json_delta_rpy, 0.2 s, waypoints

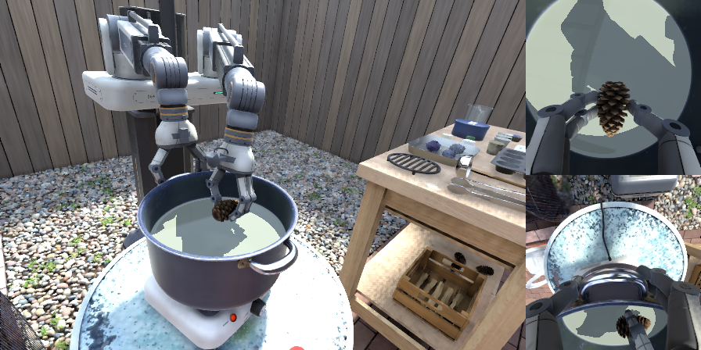R 523 -252 924, 14 0 -99, 1 100 0, 78, tips 0 -50 145, 12 40 147, -12 51 147. L 659 -218 905, 10 -22 -97, -98 -21 -5, 35, tips 0 26 145, 12 -28 147, -12 -25 146. Camera 1060 -517 1239, -63 64 -44, 67 73 9

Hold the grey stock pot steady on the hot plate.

{"right": {"position": {"x": 1.7, "y": 0.4, "z": 0.8}, "rotation": {"roll": 0.0, "pitch": -0.1, "yaw": 0.3}, "grip": 0.50, "thumb": {"thumb_x": 0.0, "thumb_y": 14.3, "thumb_z": 0.2}, "index": {"index_x": 0.0, "index_y": -11.0, "index_z": -1.1}, "middle": {"middle_x": 0.0, "middle_y": -11.2, "middle_z": 0.8}}, "left": {"position": {"x": -0.2, "y": 0.2, "z": -9.7}, "grip": 0.16, "thumb": {"thumb_x": 0.0, "thumb_y": -9.3, "thumb_z": -2.5}, "index": {"index_x": 0.0, "index_y": 8.2, "index_z": -2.0}, "middle": {"middle_x": 0.0, "middle_y": 5.2, "middle_z": -1.0}}}
